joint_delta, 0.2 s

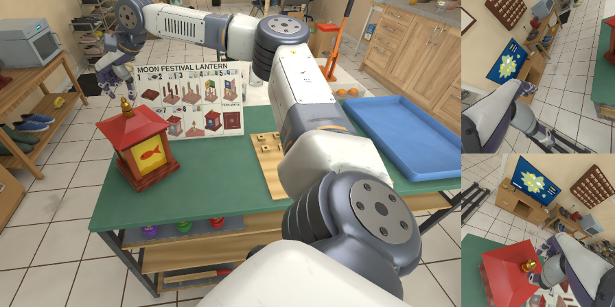R joints 107 53 -102 71 105 -59 -11, 679 -346 303, 0 -1 -100, 89 45 -1, 26, tips 15 18 124, 15 75 125, 6 43 74, -10 40 66, -21 39 60. L joints 81 25 -68 101 50 -96 65, 594 52 274, 0 0 -100, -100 0 0, 96, tips 15 12 123, 21 -106 124, 4 -106 125, -13 -107 122, -28 -104 102. Torso joints 725. Base. Head -54 44. Camera 98 -67 621, 42 -58 -69, -81 -58 0

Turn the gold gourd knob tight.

R467479545426585445302500t500500500m500500500r500500500l501500499 L500500500500500501500500
